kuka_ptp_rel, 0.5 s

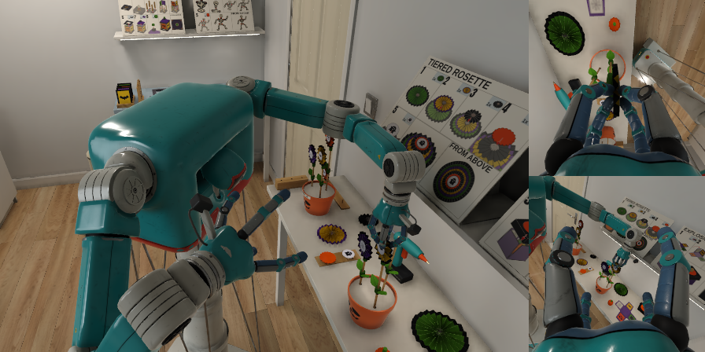R joints 18 44 32 120 -57 82 -96, 351 -295 576, 25 96 -7, 89 -26 -37, 126, tips 0 -73 123, 72 0 123, 0 72 123, -72 0 123. L joints 85 19 -68 59 -95 91 -44, 536 37 336, -1 -2 -100, -17 -99 2, 11, tips 0 12 123, 13 0 122, 0 -13 123, -13 0 123. Torso joints 608. Base. Camera 518 -724 953, -32 79 -52, 93 38 1

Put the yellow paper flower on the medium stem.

L: PTP_REL {A1 -0.57, A2 -0.13, A3 -0.31, A4 -0.07, A5 -0.33, A6 -0.59, A7 -0.11}
L: GRIP(0.0)
L: SET_ring({ring_x 0.0, ring_y 0.0, ring_z -0.9})
